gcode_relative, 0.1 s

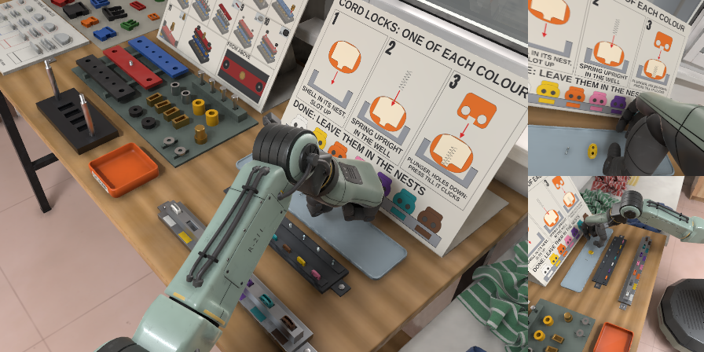R 767 -52 27, 16 17 -97, 70 -71 -1, 12, tips 22 35 128, 23 79 131, 8 53 89, -14 49 79. Base. Camera 162 -255 713, 62 36 -70, 49 -87 -1

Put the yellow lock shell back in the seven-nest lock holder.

G91 G1 X-1.0 Y-9.8 Z2.3 A-1.9 B2.5 C-5.0 S12.4
